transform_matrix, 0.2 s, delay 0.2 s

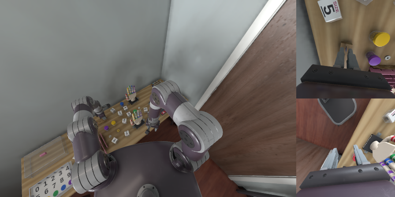R 305 -89 162, 0 0 -100, 42 91 0, 49. L 522 347 53, 0 1 -100, -92 -38 0, 14. Base. Camera 17 -10 940, 60 -9 -79, -15 -99 0
right matrix: -0.908 0.419 -0.004 0.305 0.419 0.908 0.002 -0.089 0.004 0.000 -1.000 0.162; gripper: 0.049
left matrix: 0.381 -0.924 0.000 0.522 -0.924 -0.381 0.005 0.347 -0.005 -0.002 -1.000 0.053; gripper: 0.014
base: 0.000 0.000 0.000

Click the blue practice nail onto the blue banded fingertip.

right matrix: -0.908 0.419 -0.004 0.305 0.419 0.908 0.002 -0.088 0.004 0.001 -1.000 0.162
left matrix: 0.381 -0.925 0.002 0.522 -0.925 -0.381 0.006 0.348 -0.004 -0.004 -1.000 0.046
